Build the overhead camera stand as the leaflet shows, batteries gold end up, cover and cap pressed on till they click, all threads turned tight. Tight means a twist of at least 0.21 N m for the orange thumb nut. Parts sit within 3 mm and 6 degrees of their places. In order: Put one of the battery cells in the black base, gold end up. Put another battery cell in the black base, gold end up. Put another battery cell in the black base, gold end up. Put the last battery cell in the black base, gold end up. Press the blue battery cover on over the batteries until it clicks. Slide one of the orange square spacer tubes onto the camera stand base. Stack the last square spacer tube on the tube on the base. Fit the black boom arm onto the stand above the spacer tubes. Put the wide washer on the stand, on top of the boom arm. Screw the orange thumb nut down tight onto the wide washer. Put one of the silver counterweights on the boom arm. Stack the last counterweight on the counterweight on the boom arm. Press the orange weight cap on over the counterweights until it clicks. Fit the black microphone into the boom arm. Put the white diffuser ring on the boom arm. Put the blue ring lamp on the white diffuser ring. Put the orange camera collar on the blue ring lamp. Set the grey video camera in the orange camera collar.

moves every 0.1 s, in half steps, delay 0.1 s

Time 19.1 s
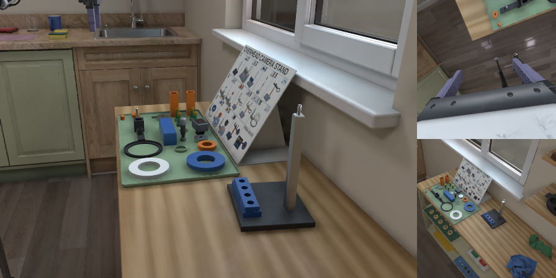C523 R401547603500600500511500401110e316518619

hold
R500494500
R500480500e500482500
R500464500e500464500
R500458500e500454500
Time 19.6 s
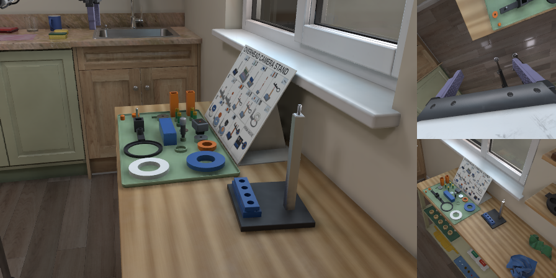C523 R401543603500600500511500401110e317514618

R500466500e500464500
R500482500e500478500
R500494500e500492500
hold
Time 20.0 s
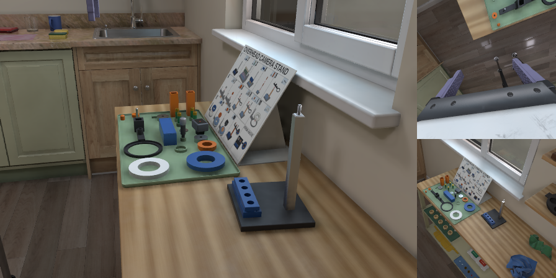C523 R401539603500600500511500401110e316509619

hold
hold
B502497500
B505492499
B509486498
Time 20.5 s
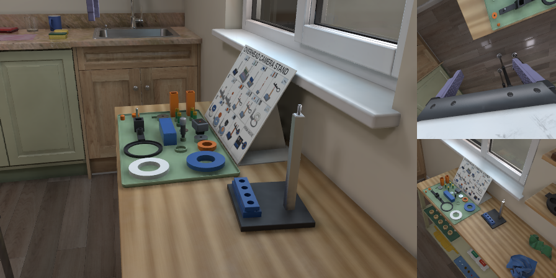C523 R401539603500600499511499401110e317509617

B513481497
B516477497
B518473497
B520469496
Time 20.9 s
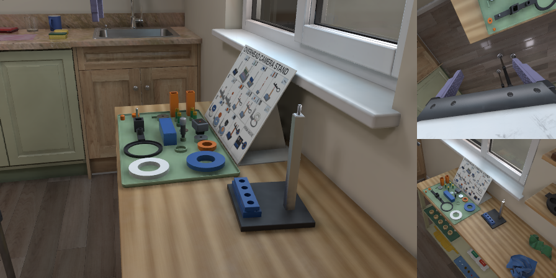C523 R408539595500600499511499401110e325509609

B523465496
B525462495
B527459495
B529457494
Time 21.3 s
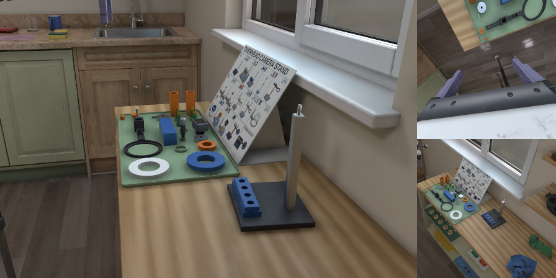C523 R418539582500600500510499400110e334509598

B530455495
B531454494
B531453494
B531453494
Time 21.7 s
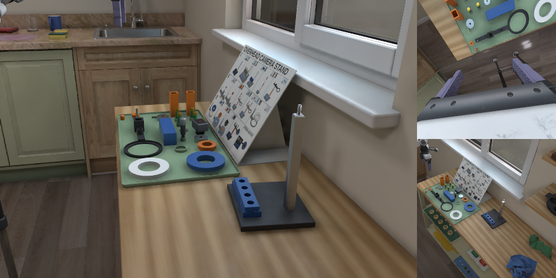C523 R435539560500600500508500400110e353509576

B531454494
B530455494
B529456494
B528458495
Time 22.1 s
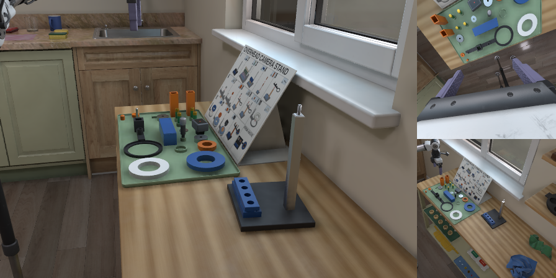C523 R449539543500600500506500400110e365509562

B527460495
B525463496
B522467496
B519471496
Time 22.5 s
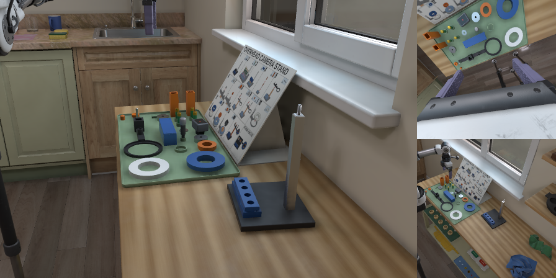C523 R463539523500600500505500400110e381509543

B516475497
B514479498
B511484498
B508489498
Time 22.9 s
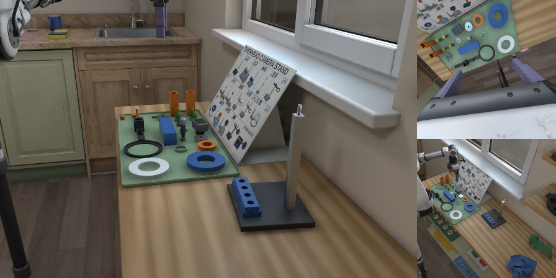C523 R470539513500600500504500400110e388509534

B504494499
hold
hold
hold
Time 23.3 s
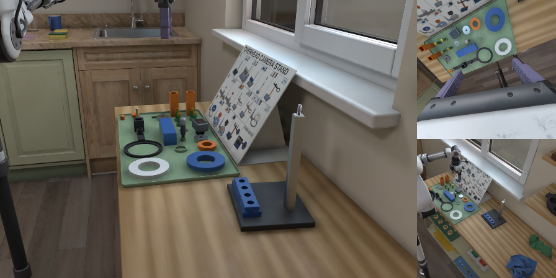C523 R472539510500600500504500400110e389509532

hold
hold
R503494510500494500500e494478494
R507492524500488500460e488458488
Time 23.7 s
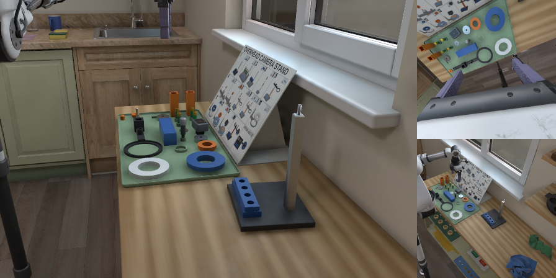C523 R472538511500600499505499400110e388508532

R514510543500476500460
R519538559500468500460
R523558570500462500500
R524564572500460500460
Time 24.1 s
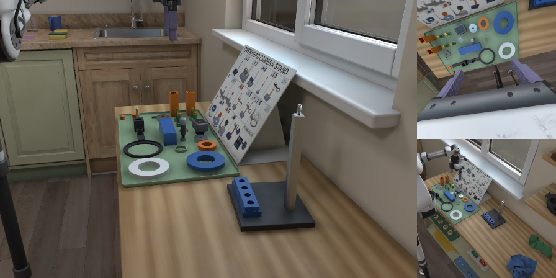C523 R476544522500600499525499403092e388507531

R523564570502458499460
R520566569502458499460
R519570568502460499465
R518572566500460500500
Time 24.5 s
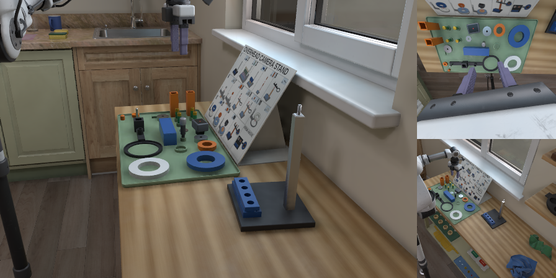C523 R479556534500600499549500413041e390511532

R518574561502458499500
R518574561502458499500
R517576560502458499500
R517576560500460500500
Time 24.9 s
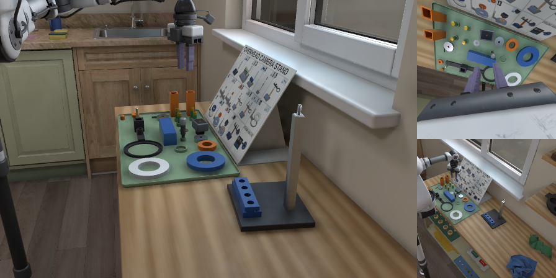C523 R483573549500600499574500433028e394519534

R515578561502460499500
R515578561502460499500
R516576558502458499500
R516576558502458499500
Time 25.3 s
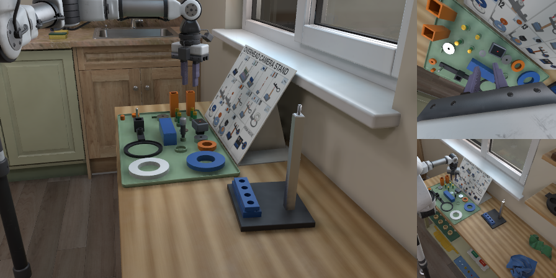C523 R486589561500600500590500457028e400527534

R516576558502460499500
R514574555502464499500
R511566538500474500500
R508552521502484499500
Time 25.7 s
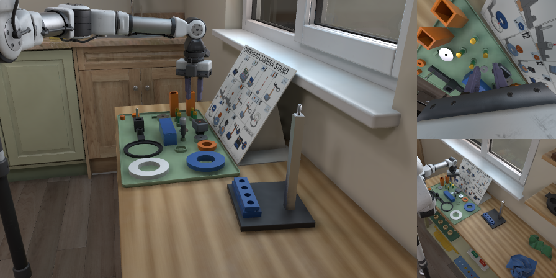C523 R489603571500600500598500480028e407535533

R503530510
hold
R500500500500500500500
hold
hold
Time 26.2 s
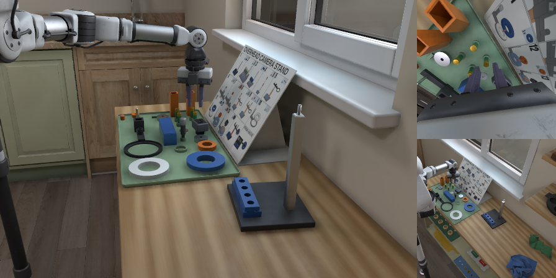C523 R489607572500600500599500483028e409537533

R500512500
R499526498499500498500
R499538498
R500538500
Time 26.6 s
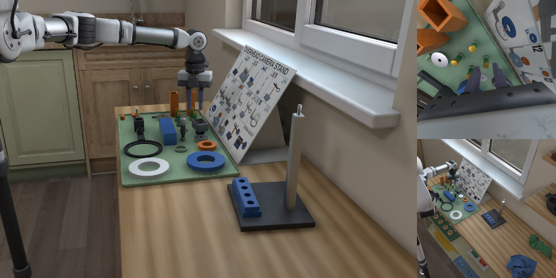C523 R489612572500600500599499484028e409539533

R500534500
R499526498
R500514500
hold
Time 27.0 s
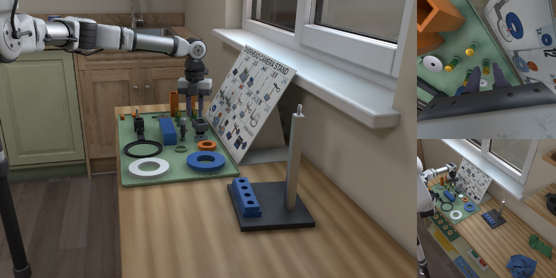C523 R489617572500600500599499483028e409542532

hold
R500500500498500501472
hold
R500500500500500500500
hold
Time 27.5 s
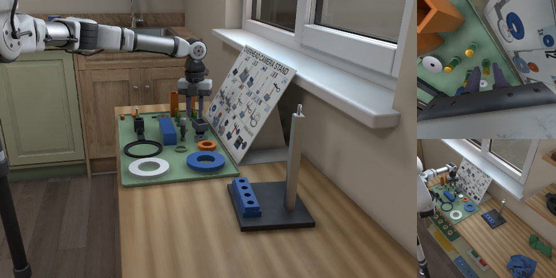C523 R489617572500600499599500483028e410542532

hold
hold
R500496500
R500480500
R501460497
